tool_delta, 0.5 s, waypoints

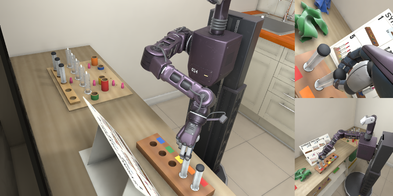R 177 623 585, 0 100 -1, -55 -1 -83, 21, tips 14 23 104, 20 57 105, 5 56 105, -9 36 47, -18 35 43. Base. Camera 765, 3 56 83, 100 -6 0

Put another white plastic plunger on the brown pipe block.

R488498474500500500518t499491500i500508500m500510500r500499503l500499503 B500500500
